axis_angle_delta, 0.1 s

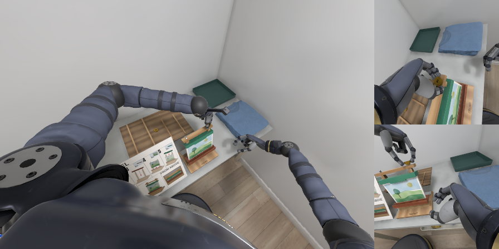R 498 -123 944, -44 62 -65, 82 58 0, 25, tips 16 27 124, 23 68 126, 7 67 125, -10 40 66, -22 39 60. L 516 68 1041, -12 -18 -98, -99 -7 14, 28, tips 17 -26 124, 24 -68 125, 6 -70 125, -10 -40 60, -22 -40 54. Base. Head 22 55. Camera 116 28 1587, 53 22 -82, 38 -93 0

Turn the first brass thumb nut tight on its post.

right position: 0.0 0.0 0.0; gripper: 2.5; thumb: 0.0 0.0 0.0; index: 0.0 0.0 0.0; middle: 0.0 0.0 0.0; ring: 0.0 0.0 0.0; little: 0.0 0.0 0.0
left position: 0.1 -0.1 0.0; rotation: 0.13 0.17 0.98 28.3; gripper: 3.0; thumb: 0.0 0.1 0.0; index: 0.0 0.0 0.0; middle: 0.0 0.0 0.0; ring: 0.0 0.0 0.2; little: 0.1 0.0 0.2
base: 0.0 0.0 0.0
head: -0.1 0.0
